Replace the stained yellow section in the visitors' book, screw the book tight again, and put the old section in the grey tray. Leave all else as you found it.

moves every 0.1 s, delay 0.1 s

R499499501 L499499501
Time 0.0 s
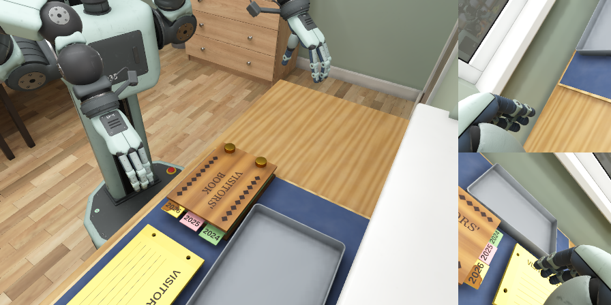C543 R452612354499600500564501423081t513490603i518589604m503590605r489590602e374535374 L539590413501600500436501577080t513510603i518411604m503411605r489410602e462526457

R499498501 L500498501
R500493501e501494499 L500493501e501494499
R500487501e502487499 L499487501e501487499
R499481501e502481499 L499481501e501481499
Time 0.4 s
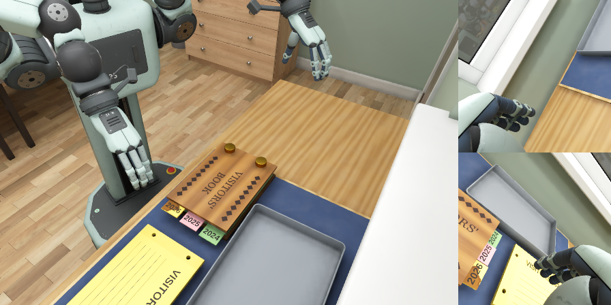C543 R452609354499600500564501423081t513490603i518589604m503590605r489590602e374532374 L539587413501600500436501577080t513510603i518411604m503411605r489410602e462523457

R499476501e501479500 L499476501e501479500
R500472501e499477502 L500472501e501478501
R500474501e500478501 L500474501e501479501
R499478501e501480499 L500478501e501480499
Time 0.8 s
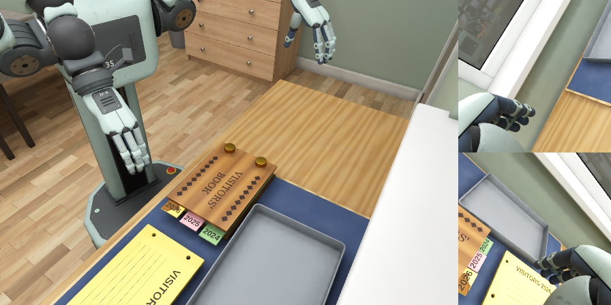C543 R452598354499600500564501423081t513490603i518589604m503590605r489590602e374522375 L539576413501600500436501577080t513510603i518411604m503411605r489410602e462514457

R499480500e501480499 L499480501e501480499
R500479500e501480499 L499479501e501480499
R500480501e502480499 L499480501e501480499
R499480502e501480499 L500480501e502480499
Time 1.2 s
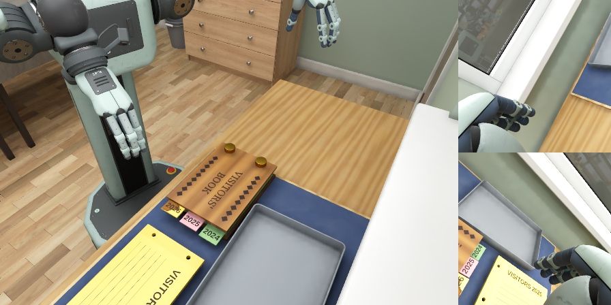C543 R452590354499600500564501423081t513490603i518589604m503590605r489590602e374513375 L539567413501600500436501577080t513510603i518411604m503411605r489410602e462505457

R499480502e501480499 L500480501e502480499
R499478501e501479500 L499478501e501480499
R499479501e501480499 L499479501e501480499
R500479501e502480499 L499479501e501480499
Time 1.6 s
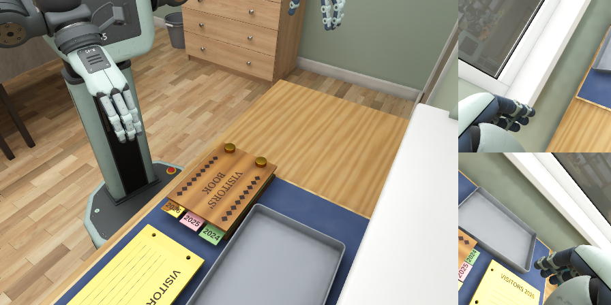C543 R452580354499600500564501423081t513490603i518589604m503590605r489590602e374505375 L539558413501600500436501577080t513510603i518411604m503411605r489410602e462496457

R500478501e501480499 L500479501e502480499
R500479501e501480499 L500480501e502480499
R499482501e502481498 L499482501e502480498
R499488501e503483497 L499487501e502482497
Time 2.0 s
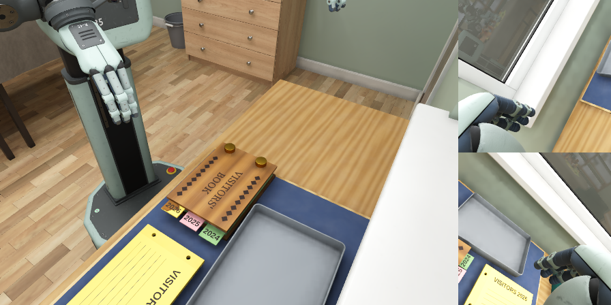C543 R452572354499600500564501423081t513490603i518589604m503590605r489590602e374496374 L539550413501600500436501577080t513510603i518411604m503411605r489410602e462487457

R499494501e503491498 L499493501e502490497
hold
L500499501
hold
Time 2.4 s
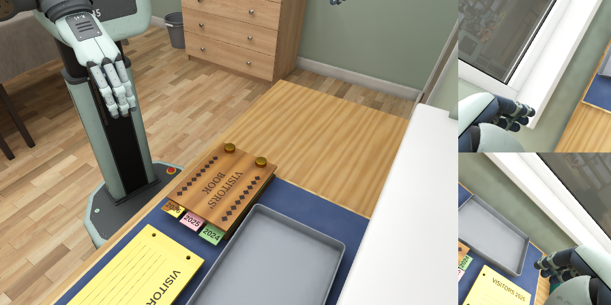C543 R452571354499600501564501423081t513490603i518589604m503590605r489590602e375493374 L539549413501600500436500577080t513510603i518411604m503411605r489410602e462484457

hold
hold
B501497501
B504490505
B507480509
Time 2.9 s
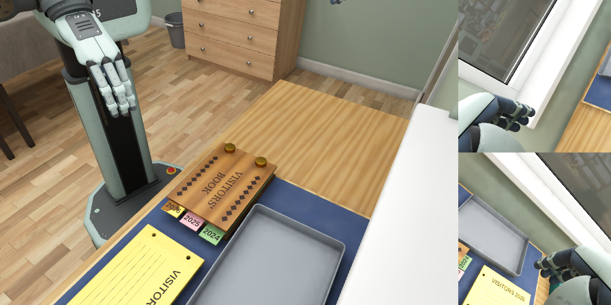C543 R452571354499600500564501423081t513490603i518589604m503590605r489590602e374493372 L539549413501600500436501576080t513510603i518411604m503411605r489410602e461484455

B511471514
B514462517
B517455521
B519449524
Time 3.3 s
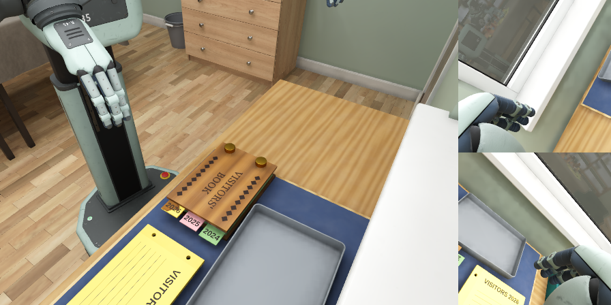C543 R450571344499600500568501426081t513490603i518589604m503590605r489590602e371493356 L535549406501600500432501574080t513510603i518411604m503411605r489410602e454484444

B521445526
B523440528
B524438529
B524437530
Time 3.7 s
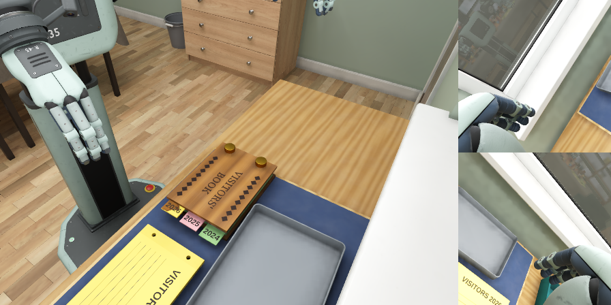C543 R447571325499600500573501432081t513490603i518589604m503590605r489590602e367493330 L527549394501600500427501568080t513510603i518411604m503411605r489410602e443484424

B524437530
B523439529
B522442527
B521447525
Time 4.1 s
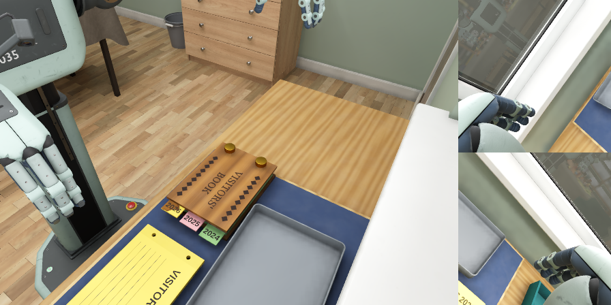C543 R446571301499600500580501440081t513490603i518589604m503590605r489590602e366493303 L518549377501600500420500560080t513510603i518411604m503411605r489410602e433484403

B518453522
B515460519
B512468515
B509476511
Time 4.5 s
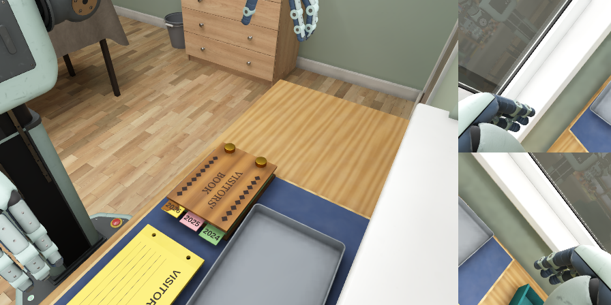C543 R446571287499600501583501444081t513490603i518589604m503590605r489590602e367493284 L514549368501600500417500556080t513510603i518411604m503411605r489410602e428484388

B505485507
hold
hold
B500500500
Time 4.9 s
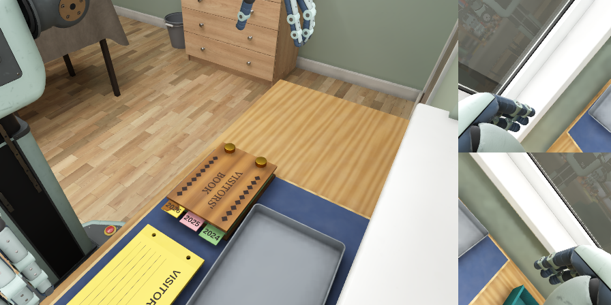C543 R446571284499600500584501445081t513490603i518589604m503590605r489590602e367493280 L513549366501600500416501555080t513510603i518411604m503411605r489410602e427484385

hold
Li501500500r500509501
Lm501500500r500536496
Li502500500m502500500r502553473
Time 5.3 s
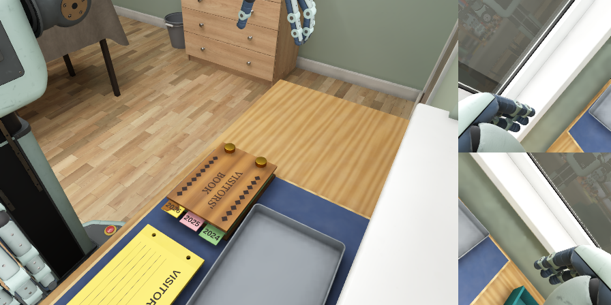C543 R447571284499600500584501445081t513490603i518589604m503590605r489590602e367493280 L513549366501600500416500554080t513510603i518411604m503411605r489417603e427484385

Lr502543457
Lr502519463
hold
Lr500501494
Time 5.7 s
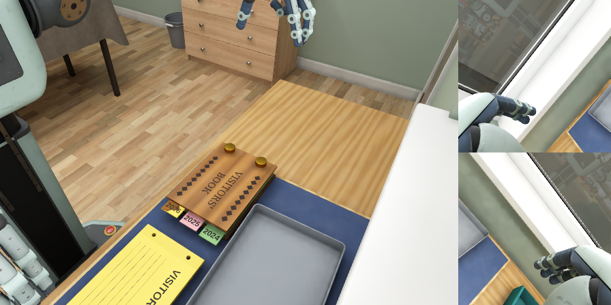C543 R447571284499600500584501445081t513490603i518589604m503590605r489590602e367493280 L513549366501600500416501554080t513511603i520411604m505411605r491467560e426484385

Lr500499496
Rt506503501i500503499m500501500
Rt531522501i501508497m500508499r500503499
Rt548548489i503520488m500521494r499511496
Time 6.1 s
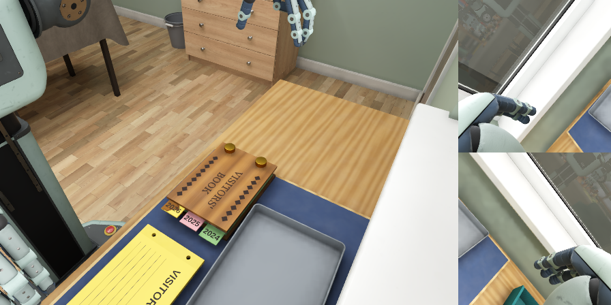C543 R447571284499600500584501445081t517492604i518591604m503590605r489590602e367493280 L513549366501600500416500554080t513511603i520411604m505411605r491466556e426484385

Rt541569472i504526481m500528489r497523487
Rt508574461i504523481m500525486r496525483
Rt488552469i502514487m500517487
Rt482526485m501510491r499508493
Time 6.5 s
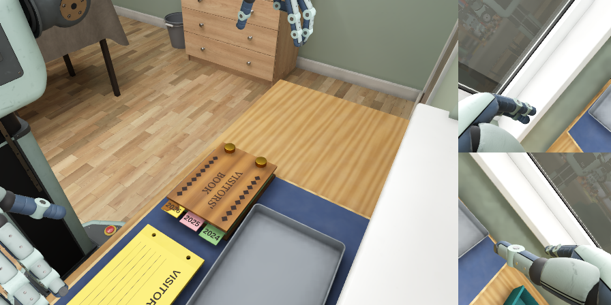C543 R447571284499600500584501445036t564570572i522615587m503621593r486615588e367493280 L513549366501600500416501554080t513511603i520411604m505411605r491466556e426484385

Rt489509496r500504497
Rt493504499i500503496m500502498r500503497 Li500501501
R500501503502502500500i500502498 L496501504t500496501i500506501m500504500
R503503507505505499500t497502499 L492504509t500493501i500510501m500507500
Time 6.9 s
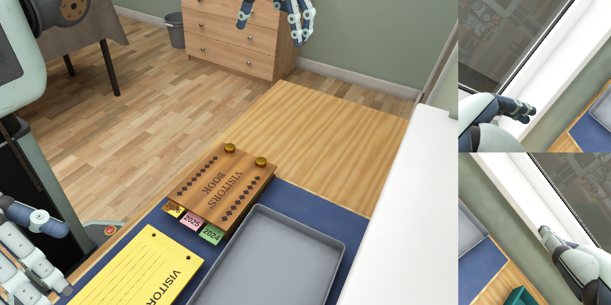C543 R447571284499600500584501445025t548586564i522620583m504629586r486621582e367493280 L513549366501600500416500555080t513510603i520412605m505411605r491466556e426484385

R507508515511511499500t499501499 L484509518t500491501i500510500m500510500
R511513523518517498500i500502498 L476514528t500490500i500507499m500511500
R513517529523520497500t501500500 L471517535t500489500i500506499m500511500
R514518531524522497500t500500499 L468518538500499500500t500489500i500508500m500511500
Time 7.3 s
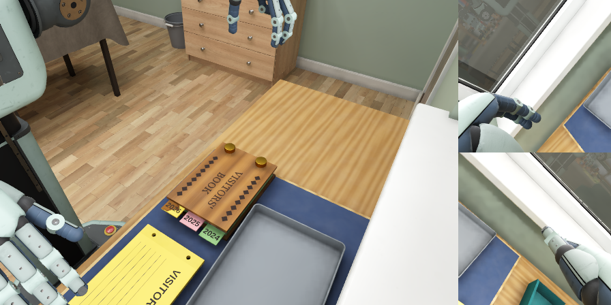C543 R451575292503598520572512431025t547587563i522621581m503629586r485622582e374496279 L505554375501600500416501554062t513499605i520425606m505423605r491466556e420482387

R515519532525523498500t501500500 L468520537t500489500i500510500m500511500
R515520532525523497500t499500500 L469522535i500503500m500503500r500500499e494498504
R516522534525523497500 L476529528500499501500t501477496i499510499m500510498r500500497e506501499
R517523538524522497500 L486538518500497501500t499500500i500502500m500502500r501500500
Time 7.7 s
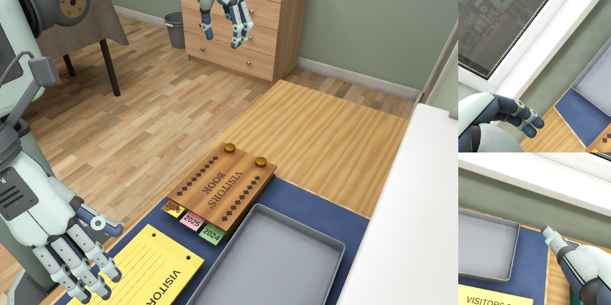C543 R458583306519584550547537420026t548587562i522621581m503629586r485622582e384503277 L492563390501600500416501554041t513486604i520433605m505433605r491466555e417481389

R519525541524522497500t499501500 L496548509500496501500t500496500i500504500m500504500r500500501
R520526543523522498500t499501500 L503554504500495500500t500508501i501498500m500498501
R521527545523522498500 L505558501500495500500
R521527546523521497500t501500500e535535506 L505558499500495500500
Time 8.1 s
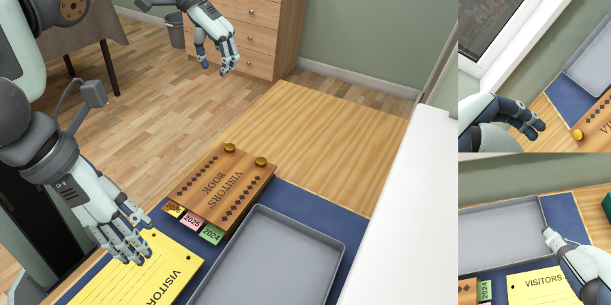C543 R467594325541563566523563426025t547587563i522621581m503629586r485622582e398513278 L492584393500600500412501548033t513483604i520437605m505437605r491466555e437486388

R518526544522520497500e533537508 L505555499500495500500t500502500m500499500
R517524542520519498500e532535513 L505553499500494500500
R515520537515515498500t499500500 L505546501500495499500
R512516529509509499500 L504538503500496499500
